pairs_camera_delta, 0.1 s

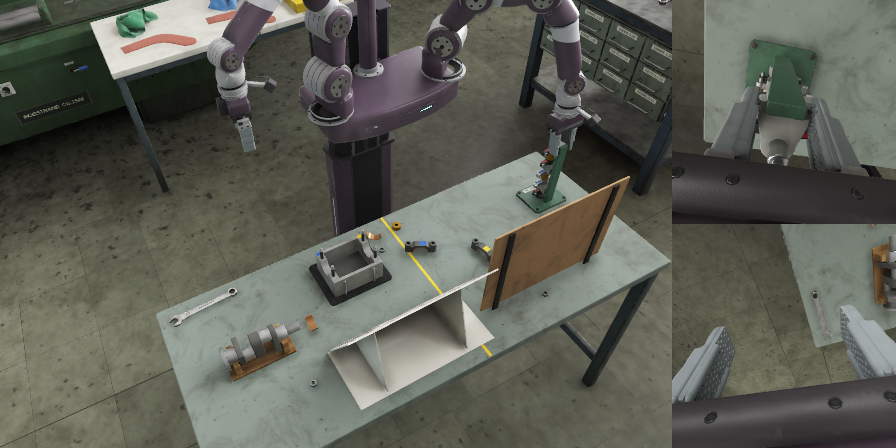R -232 -228 1409, 7 67 74, 33 68 -66, 94. L 686 -232 1693, 13 75 65, -89 38 -26, 44. Base. Camera 1364, -7 -68 -73

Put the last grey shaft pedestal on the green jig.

R: position x=+1 y=+0 z=+0 rotation rx=+0.1 ry=+0.0 rz=+0.0 | L: position x=+0 y=+1 z=+0 rotation rx=-0.1 ry=-0.1 rz=+0.1 grip=+11 | base forward=+0 left=+0 turn_left=+0.0
